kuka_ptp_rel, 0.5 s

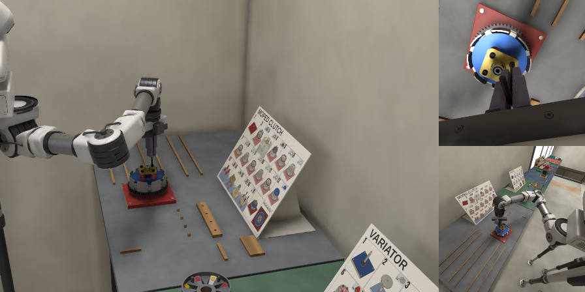R joints 54 97 -77 120 -77 98 -57, 644 46 149, 0 0 -100, 82 57 0, 4. Torso joints 645. Base. Camera 347 -1602 903, 28 87 -40, 95 -30 3

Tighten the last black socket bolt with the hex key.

PTP_REL {A1 0.41, A2 -0.38, A3 0.04, A4 0.36, A5 -0.44, A6 -0.17, A7 -62.83}
GRIP(0.0)
SET_torso({t1 1.0})
